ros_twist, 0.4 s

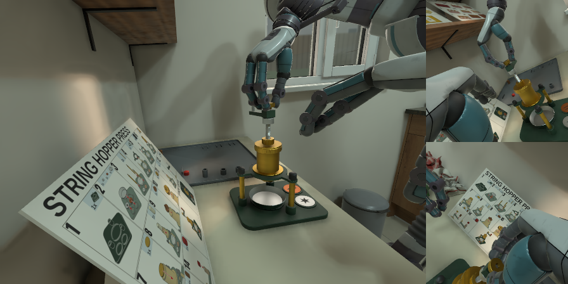R 593 -30 289, 0 0 -100, 90 44 0, 19, tips 21 38 153, 34 78 155, 9 77 154. L 536 192 235, 26 -36 -90, -51 73 -44, 119, tips 21 14 152, 30 -130 154, 6 -130 154. Base. Camera 742 435 344, -1 -95 -30, -100 4 -7

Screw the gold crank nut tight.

right_twist: {linear: {x: -0.001, y: 0.004, z: 0.000}, angular: {x: 0.01, y: 0.01, z: -1.53}}
right_gripper: {position: 0.004}
right_thumb: {thumb_x: 0.000, thumb_y: 0.000, thumb_z: 0.000}
right_index: {index_x: 0.000, index_y: 0.000, index_z: 0.000}
right_middle: {middle_x: 0.000, middle_y: 0.000, middle_z: 0.000}
left_twist: {linear: {x: 0.000, y: 0.000, z: 0.000}, angular: {x: 0.00, y: 0.00, z: 0.00}}
left_gripper: {position: 0.119}
left_thumb: {thumb_x: 0.000, thumb_y: 0.000, thumb_z: 0.000}
left_index: {index_x: 0.000, index_y: 0.000, index_z: 0.000}
left_middle: {middle_x: 0.000, middle_y: 0.000, middle_z: 0.000}
cmd_vel: {linear: {x: 0.000, y: 0.000}, angular: {z: 0.000}}
